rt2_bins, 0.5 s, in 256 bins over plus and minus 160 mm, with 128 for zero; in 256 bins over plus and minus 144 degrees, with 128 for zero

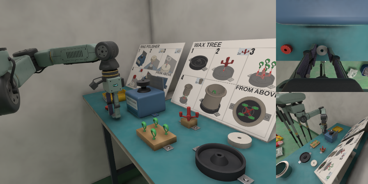R 590 41 29, -1 0 -100, -19 -98 0, 34. Camera 267 -550 305, 58 76 -29, 77 -62 -10

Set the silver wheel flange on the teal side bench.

0 128 128 122 128 128 128 201
